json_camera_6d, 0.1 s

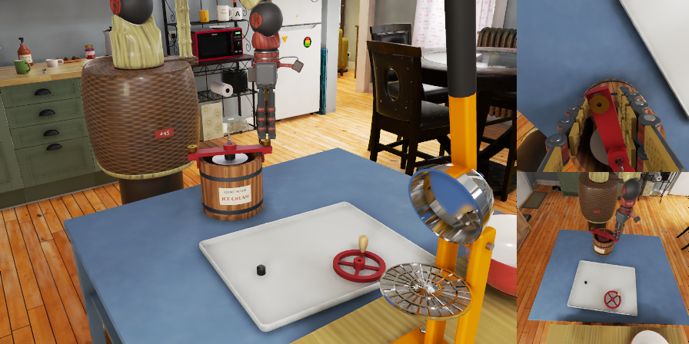R 25 -116 1214, 2 92 38, -8 38 -92, 37. Base. Camera 1435, -3 -92 -38
{"arm": {"position": [0.025, -0.116, 1.214], "rotation": [0.996, 0.013, -0.084, -0.083, 0.382, -0.921], "gripper": 0.037}, "base": [0.000, 0.000, 0.000]}

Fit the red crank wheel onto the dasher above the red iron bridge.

{"arm": {"position": [0.041, -0.118, 1.179], "rotation": [0.994, -0.008, -0.112, -0.101, 0.373, -0.923], "gripper": 0.037}, "base": [0.000, 0.000, 0.000]}
